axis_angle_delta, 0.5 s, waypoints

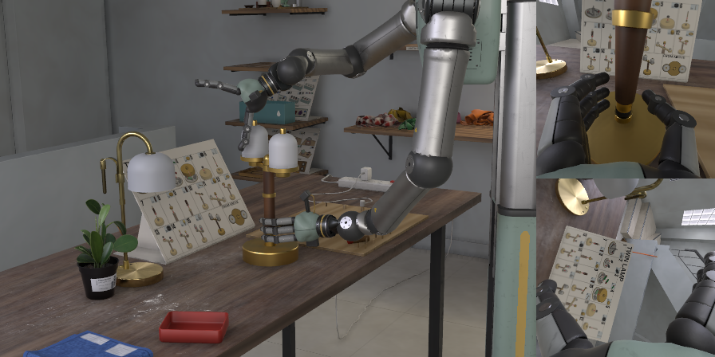R 652 -55 379, 83 22 -51, 49 13 86, 126, tips 0 -103 125, 23 102 129, 0 101 129, -23 102 129. L 507 -45 90, 93 -36 -12, -36 -93 -1, 48, tips 0 34 145, 23 -31 147, 0 -32 147, -23 -31 147. Base. Camera 194 1964 653, 15 -97 -21, -99 -15 -2

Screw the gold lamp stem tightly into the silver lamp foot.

right position: -1.7 -3.7 0.0; rotation: -0.03 -0.06 -1.00 4.1; thumb: 0.0 0.0 0.0; index: 0.0 0.0 0.0; middle: 0.0 0.1 0.0; ring: 0.0 0.0 0.0
left position: 0.0 0.0 0.0; gripper: 4.8; thumb: 0.0 0.1 0.0; index: 0.0 0.0 0.0; middle: 0.0 0.0 0.0; ring: 0.0 -0.1 0.0
base: 0.0 0.0 0.0
